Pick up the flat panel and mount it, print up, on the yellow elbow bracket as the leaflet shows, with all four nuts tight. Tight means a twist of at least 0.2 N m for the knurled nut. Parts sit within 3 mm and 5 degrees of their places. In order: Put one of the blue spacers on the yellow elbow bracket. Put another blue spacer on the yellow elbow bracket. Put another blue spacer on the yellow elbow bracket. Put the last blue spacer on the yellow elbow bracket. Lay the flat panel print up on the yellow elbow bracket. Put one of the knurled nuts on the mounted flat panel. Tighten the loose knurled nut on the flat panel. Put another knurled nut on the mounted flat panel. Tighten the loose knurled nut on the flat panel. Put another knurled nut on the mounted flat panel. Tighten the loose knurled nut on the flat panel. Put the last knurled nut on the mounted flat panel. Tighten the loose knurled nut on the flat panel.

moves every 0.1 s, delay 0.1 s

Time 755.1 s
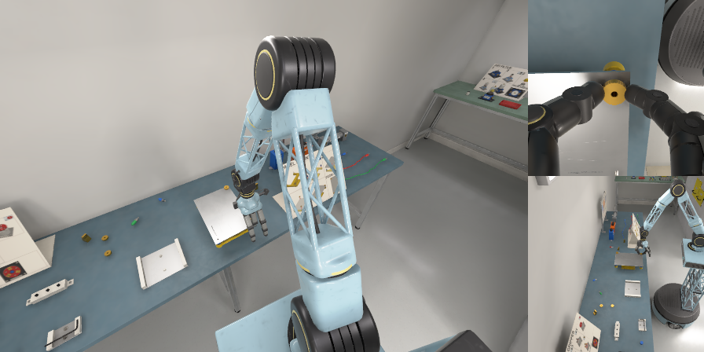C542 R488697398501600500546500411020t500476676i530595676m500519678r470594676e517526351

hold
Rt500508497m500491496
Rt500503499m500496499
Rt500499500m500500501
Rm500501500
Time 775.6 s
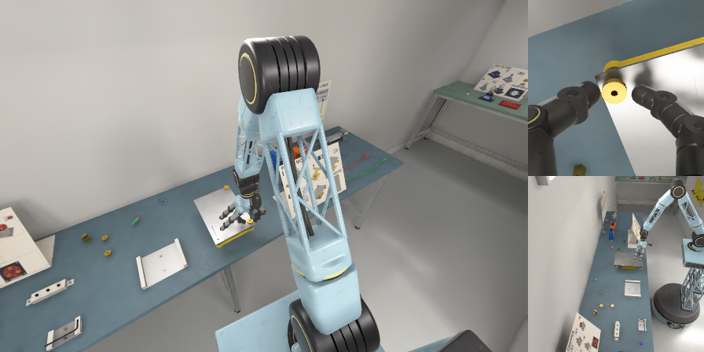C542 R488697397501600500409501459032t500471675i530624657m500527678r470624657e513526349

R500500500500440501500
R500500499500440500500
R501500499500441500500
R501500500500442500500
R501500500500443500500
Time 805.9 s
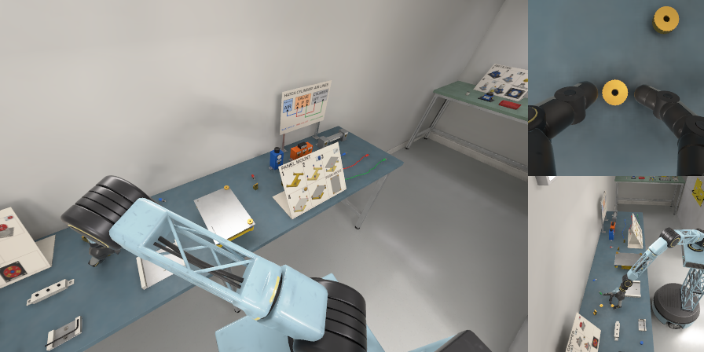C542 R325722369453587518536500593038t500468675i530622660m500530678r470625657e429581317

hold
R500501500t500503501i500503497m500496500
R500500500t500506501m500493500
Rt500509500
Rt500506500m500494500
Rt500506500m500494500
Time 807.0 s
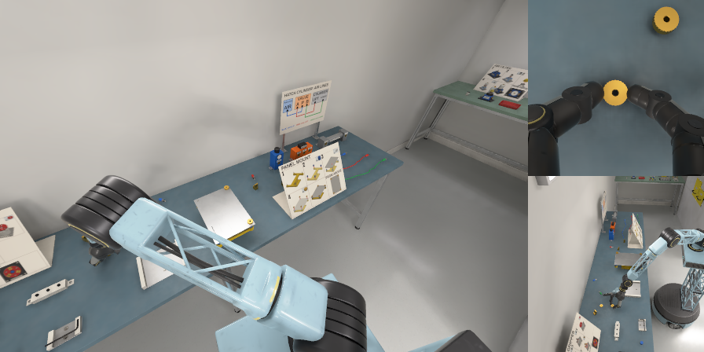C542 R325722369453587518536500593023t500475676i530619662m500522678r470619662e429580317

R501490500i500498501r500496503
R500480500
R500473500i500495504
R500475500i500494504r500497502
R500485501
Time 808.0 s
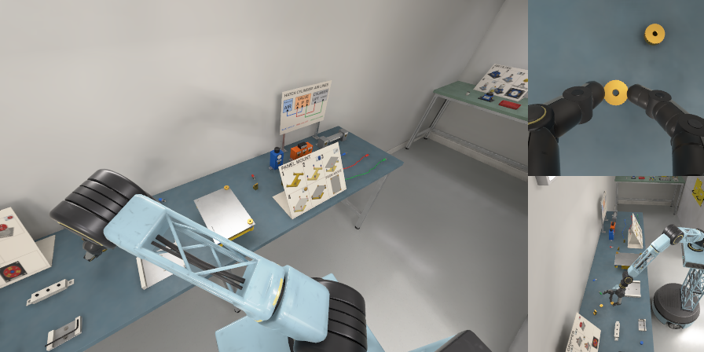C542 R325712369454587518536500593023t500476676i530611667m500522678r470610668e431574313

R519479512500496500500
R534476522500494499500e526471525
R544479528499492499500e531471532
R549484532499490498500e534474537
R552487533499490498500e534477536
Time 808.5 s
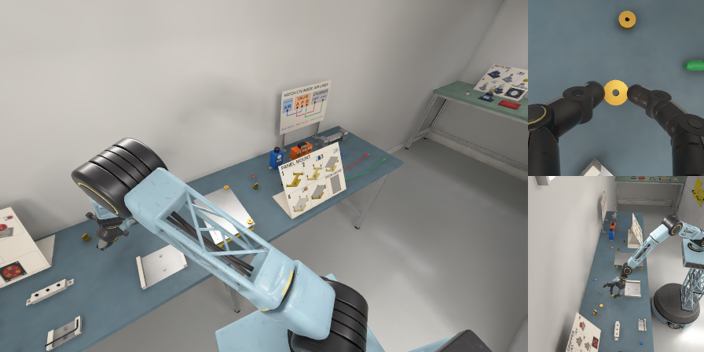C542 R342701380453587513525499597023t500476676i530611667m500522678r470610667e444560327

R553489533499490499500e537480537
R553489533499490499500
R554489534499489499500
R555488535499489499500
R557488536498489499500
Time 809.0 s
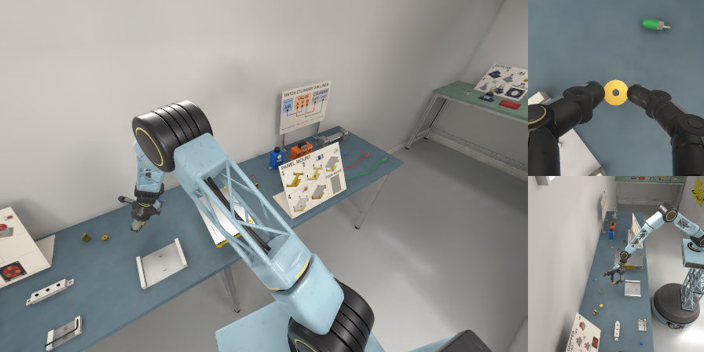C542 R369696397453588505508499600022t500476676i530611667m500522678r470610667e465550346

R557488537499488500500
R558489537499488500500
R558488537499489500500e540494526
R557488537499489500500e537496522
R557488537499488501500e537499522
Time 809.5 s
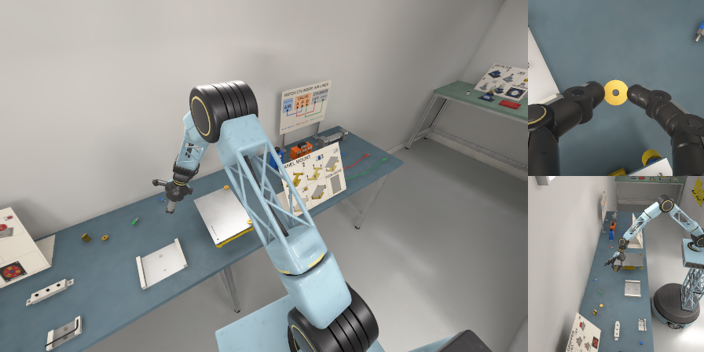C542 R396690414453588496490499599022t500476676i530611667m500522678r470610667e483547358

R557490537499489501500
R557491537499489501500
R548498532499490501500
R533509524499492501500
R517514513499495501500
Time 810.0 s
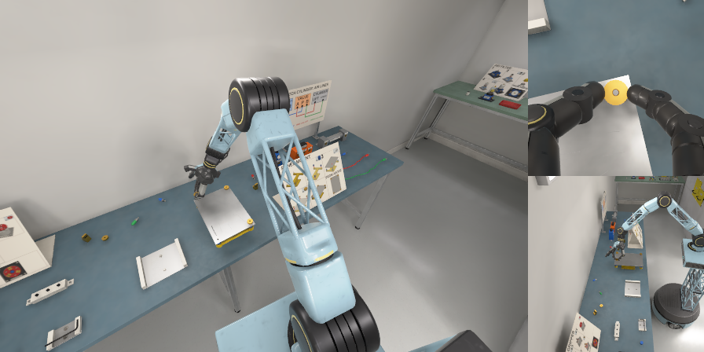C542 R424688432452587485470500595022t500476676i530611667m500522678r470610667e503549371

R506509505
hold
hold
hold
R490502497
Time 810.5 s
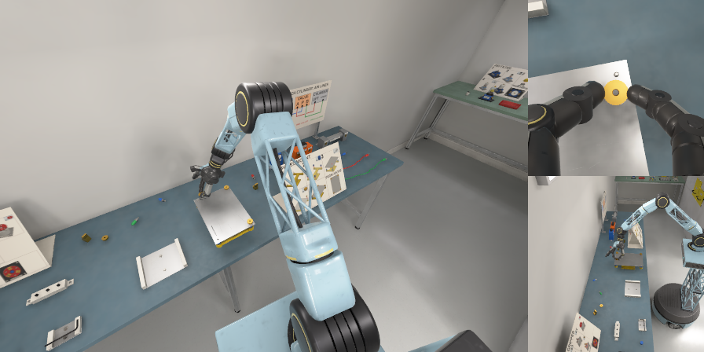C542 R426690433452586484468500595022t500476676i530611667m500522678r470610667e504551373

R481505494
R482511494
R492515497
R500515500
R500511500500501500500
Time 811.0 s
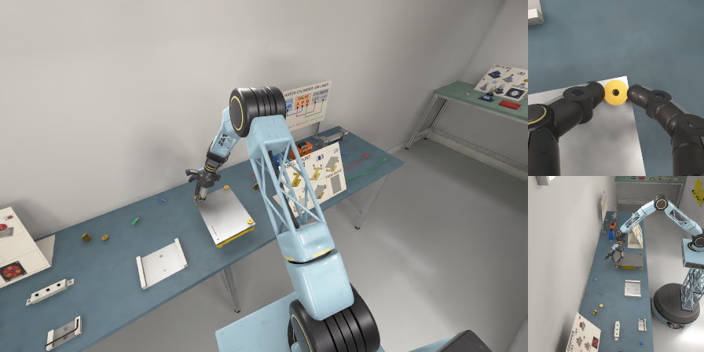C542 R420695432453587484468500595022t500476676i530611667m500522678r470610667e500555374

R500506499500508500500
R500502498500516500500
R501501497501523500500
R500501497501527500500t500505499i500498501m500493498r500499502
R501500497500527500500i500496503m500492498r500498502
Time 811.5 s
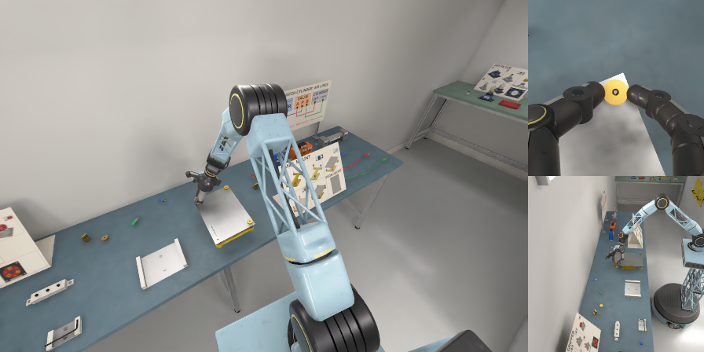C542 R420697431450586499497500600022t500476676i530610668m500522678r470610668e501550371

R500499498500524500500t500506498i500494504m500491497r500494504
R500499498500515499500i500493504m500490497r500494504
R500497499t500507498i500492504r500492504
Ri500493504r500493504
Rt500506498i500494503
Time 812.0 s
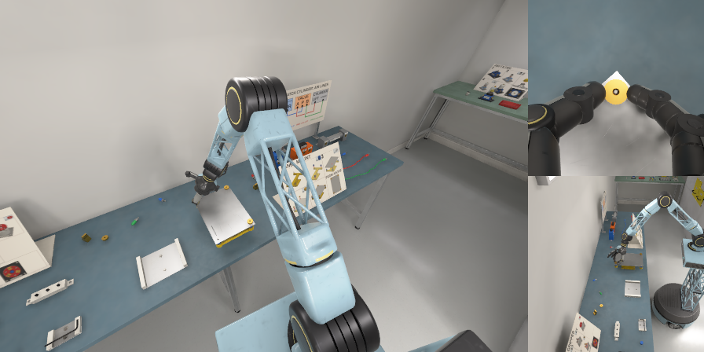C542 R420696431451587510520500598021t500477676i530600673m500522679r470601673e500546367

Ri500495502r500494503
hold
hold
R500497500
R500496500
hold
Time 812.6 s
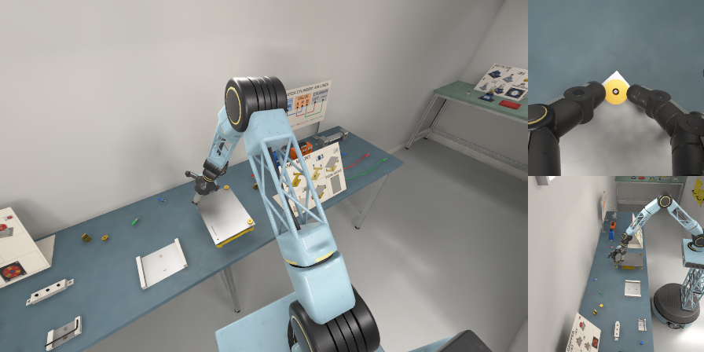C542 R420696431451587510520500598021t500477676i530595676m500522679r470595676e500546367

Rm500492497
Rt500503499i500503499r500503498
Ri500504499r500504498
Ri500503499m500496499r500503498
R499501500t500501500i500498500m500499500r500499501
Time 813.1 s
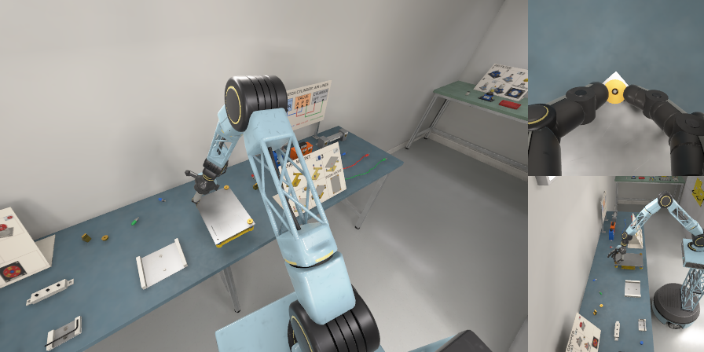C542 R420695431451587510520500598015t500480675i530599674m500518677r470598674e500546367

R499501501500499500500t500499500i500496501m500501500r500497502
hold
R499501501500497500500t500499500m500501500
R498501501499491495500t500499500m500502500
R498501502499483489500t500496500i500502499m500504500r500502499
R496502502500473485500t500492500i500511495m500507500r500511494
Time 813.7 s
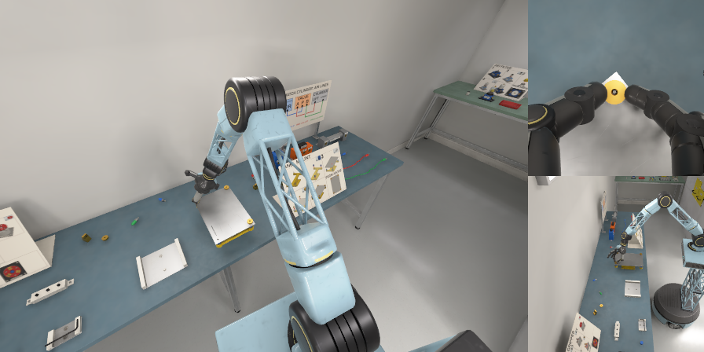C542 R420695431453588506514500599018t500478675i530595675m500520677r470596676e497547366

R497502502502464485500t500491501i500515492r500517490
R498501503504456485500t500494501i500520488m500504501r500516490
R497500502506451486500t500498501i500517488r500516489
R496500500508448487500i500513490r500513490
R497501499510447488500i500508494r500509492
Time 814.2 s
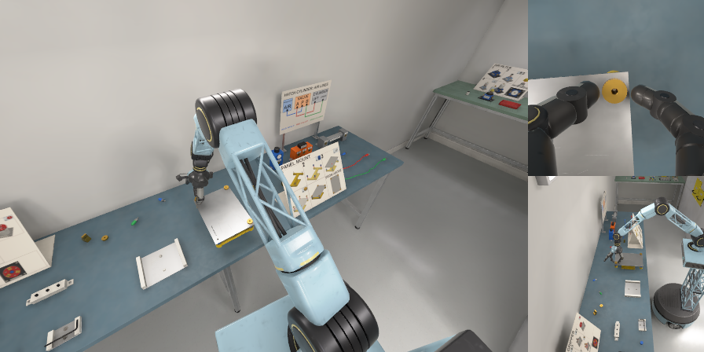C542 R419696432479597489450499586033t500470676i530616663m500527678r470615665e482555364

R498501498512446490500r500505496
R498501498513446493500
R498500498509447497500r500501499
R500499499504448499500
R501500500501449500500r500501499
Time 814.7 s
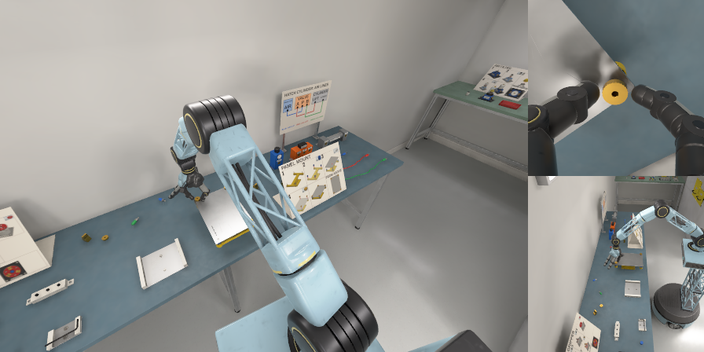C542 R418696431500600500400500499033t500470676i530624657m500527678r470623658e479556363

R500500499500449500500r500505496e516501512
R500500499500449500500r500505496
R500500499500449500500r500502498
R501500500500449501500
R500499500500450501500
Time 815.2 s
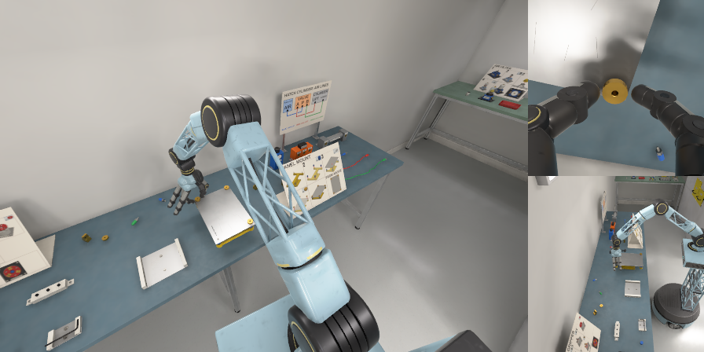C542 R419697431501600500441500419033t500470676i530624657m500527678r470624657e488557370

R500499500500451500500r500502498
R500500500500451500500
R500500500500451500500
R501500500500451501500
R500499500500451501500e515507511
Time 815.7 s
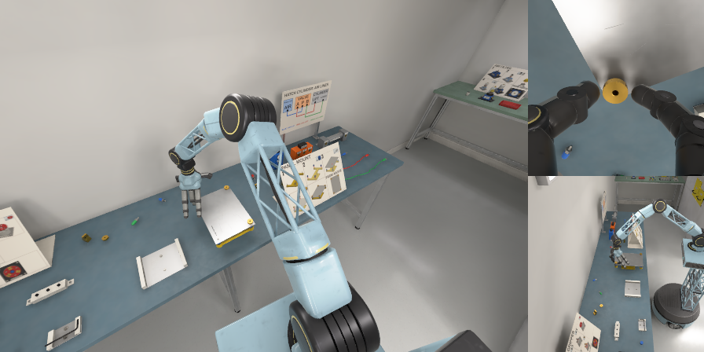C542 R419697431500600500518500402033t500470676i530624657m500527678r470623659e495560376

R500500500500459500500
R500500500500472500500
R500500500500482500500
R500499500500485500500
R500500500500486500500
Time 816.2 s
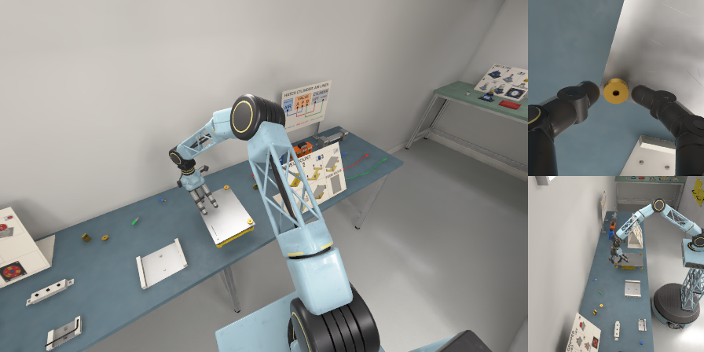C542 R419696431500600500575500434033t500470676i530624657m500527678r470623659e501564380

R500501499500485500500e517512513
R500501499500485500500e531526524
R501500500500486501500e539536530
R500500501500489501500e533535525
R499500499500493500500e523529518
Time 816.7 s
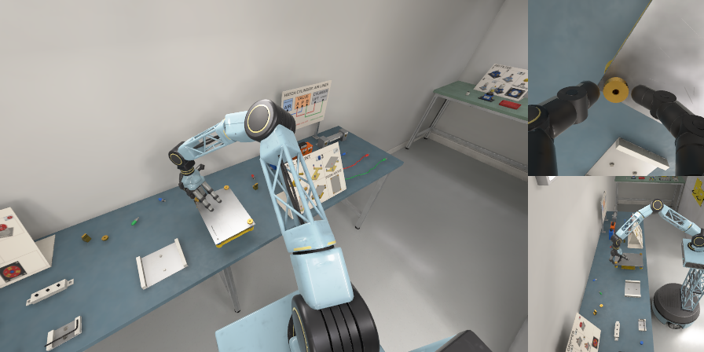C542 R419697431500600500589500454033t500470676i530624657m500527678r470623659e511572388

R499500499500495500500e516525514
R499499500500496500500e516524512
R500501499500495500500e516530513
R499502498499495500500e517537514
R499501500500495500500e518542514
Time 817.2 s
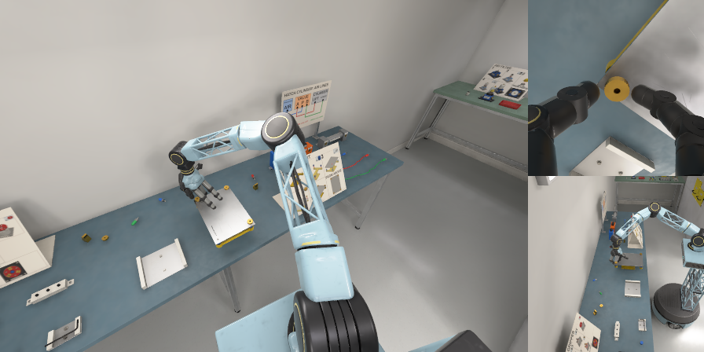C542 R419697430501600500594499466033t500470676i530624657m500527678r470623659e523591398

R500498502500496501500e517544513
R498499498500496500500e514550511
R497501497500496500500e512557509
R499501499501497500500e510561507
R503499504e509556504
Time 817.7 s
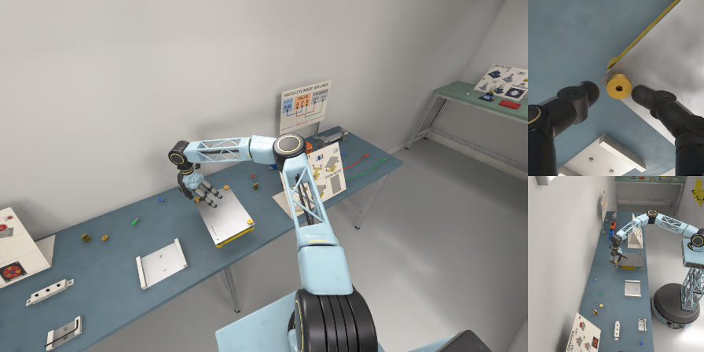C542 R418696430500600499596500473033t500470676i530624657m500527678r470623659e531617403

R504499504501501500500e504532502
R501501501e501511501
Re499500500
hold
hold
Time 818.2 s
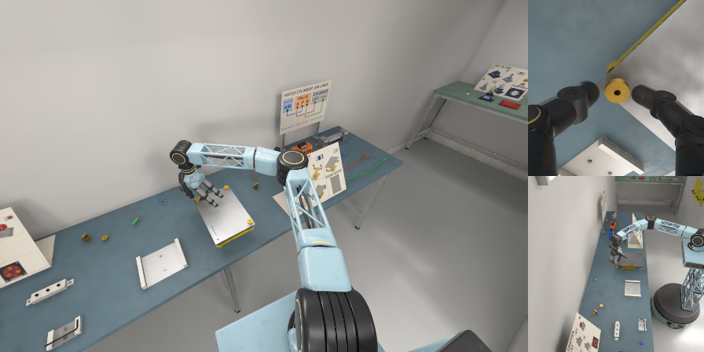C542 R419696431500600500596500473033t500470676i530624657m500527678r470623659e532626404

R501500499t500501500m500499500r500502498
R502500498500501500500t500505500m500495500
R502500498500502500500t500506500m500494500
R501500499500503500500t500506500m500494500
R500500500500504500500t500502499m500497499
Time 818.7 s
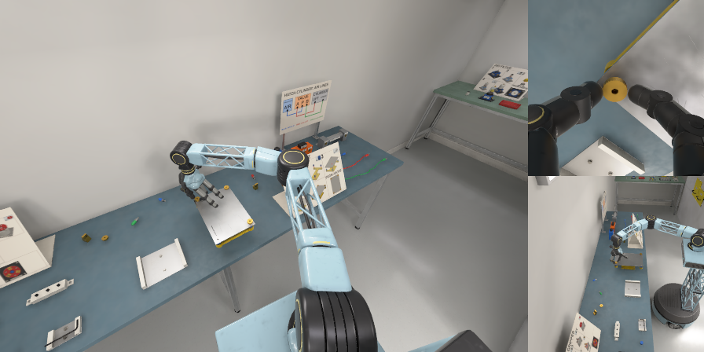C542 R419697430500600500595500470023t500475676i530624657m500522678r470622659e532626404

R500500500500507500500t500505498i500498501m500493497r500501499
R500500500499516500500t500509497i500494505m500486495r500497503e500502500
R500500500499525500500t500511496i500493506m500484494r500493506
R499500500500533500500t500508497i500492506m500488496r500492506e500502500
R499500499500539500500t500505499i500492506m500494499
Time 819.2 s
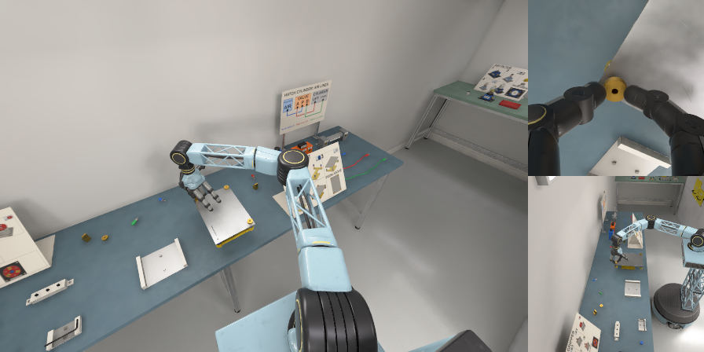C542 R419696431500600500580500440014t500480674i530617663m500517676r470616665e532625404

R499501499499542500500t500501500m500497499r500498501e500502500
R499502500499542500500i500495503r500499501e500503501
R499502500500542500500t500502500i500497502m500496499r500498501e500503500
R499502500500542500500i500497502r500498501
R499502500499542500500r500500499e500501500
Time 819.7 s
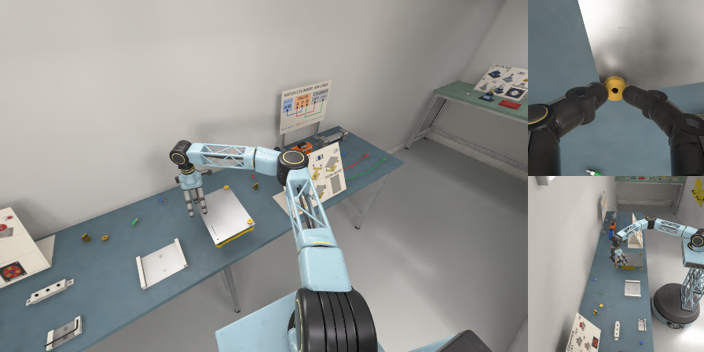C542 R419696430500600500517500401013t500480675i530610668m500517677r470611668e532625404

R500502500499543500500i500498501r500497501e500502501
R500503500500543500500i500497502r500495503e500503501
R500502500500542500500i500496502r500494504e500502500
R499502500499542500500t500501500m500498500
R500503500499542501500i500500499m500499500r500500501
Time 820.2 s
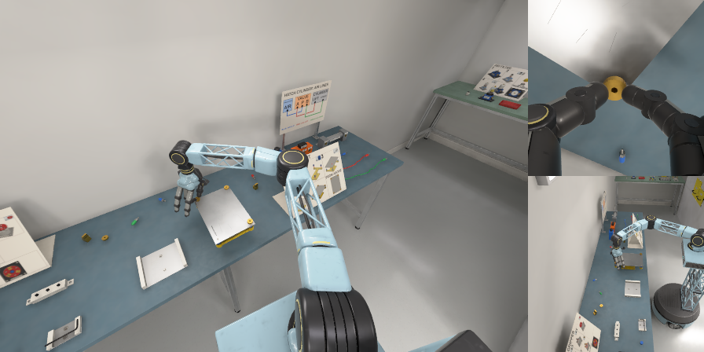C542 R419696430500600500450500413013t500480675i530605671m500516677r470606670e532626404

R500503500500542500500t500500501i500505497m500500501r500504498e500504501
R500502500499542500500i500508496m500501500r500506496
R499503500499542500500t500499500i500508495m500501500r500507495e500505500
R500503500499542500500i500506495r500507495
R500503500499542500500i500505496m500501501r500507495e500504501
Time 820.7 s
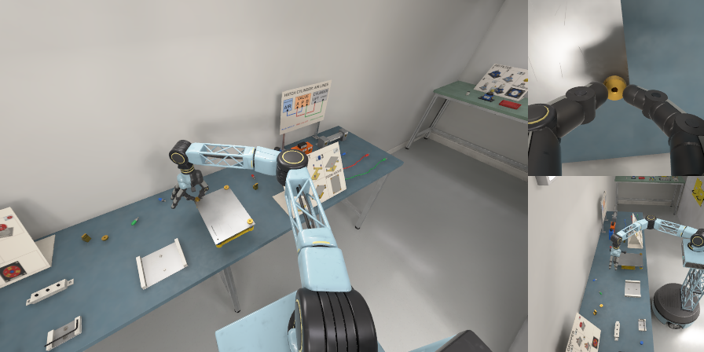C542 R419695431500600500402500479015t500479675i530613666m500517677r470614666e531625404

R500502500500543501500i500505496r500505496
R500503499500543501500t500502500i500501500m500497500r500500499e501502501
R500502499499542500500i500496503m500496499r500496503e499503500
R500502500499542500500i500493505m500497499r500494504e501505501
R500502500499542500500t500501500i500496502m500498499
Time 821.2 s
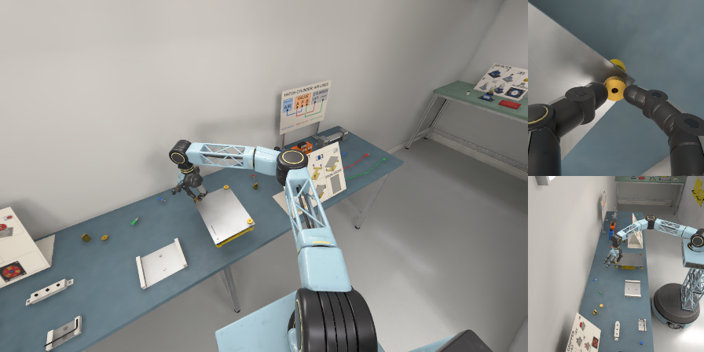C542 R419696431500600500411500546015t500479675i530615665m500518678r470615665e531626404

R500502499500542501500t500501500m500499500r500499501e502501500
R500503500500542500500t500499500i500503498m500499500r500502499e500502500
R500503500499542500500i500504497r500504497e500503500
R500502500499542500500i500505497m500499500r500504497e499502500
R500502499500542501500i500504497r500505496e502504500
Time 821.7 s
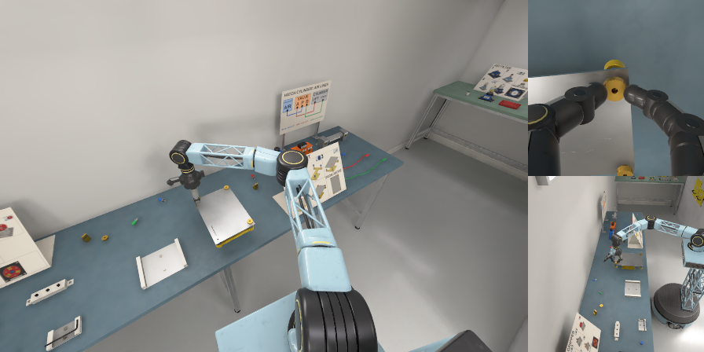C542 R419696431500600500468500595016t500479675i530615664m500518678r470615665e531626404

R500502499500542501500t500501500
R500502499499542500500i500499500m500498499r500501500e500500500
R500502500499542500500i500498502m500497499r500498502
R500502500500543500500i500497502r500496503
R501502499500543500500t500502500i500496503m500495499r500498501
